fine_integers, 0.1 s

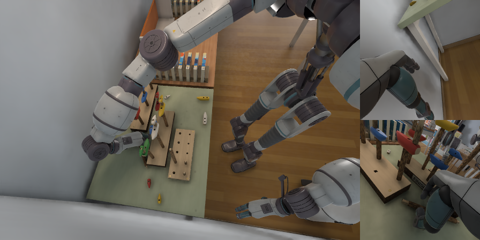R 696 -53 778, -5 -16 -99, -100 -2 5, 14, tips 24 34 133, 26 83 135, 8 54 93. L 249 382 652, 0 0 -100, -100 0 0, 119, tips 21 14 152, 30 -130 154, 6 -130 154. Base. Camera 518 326 1627, -6 -46 -89, -96 27 -8
69616,-5322,77846,21386,-20841,1180,1403,2368,3408,13296,2558,8291,13515,804,5411,9250,24917,38231,65232,22208,-22213,-2,11900,2138,1358,15192,2995,-12964,15359,579,-13015,15447,0,0,0

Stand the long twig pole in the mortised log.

69624,-5343,77246,21388,-20844,1199,1404,2371,3405,13288,2500,8260,13504,799,5417,9258,24923,38224,65236,22216,-22212,9,11900,2135,1348,15195,2996,-12955,15362,580,-13005,15449,-15,-11,1
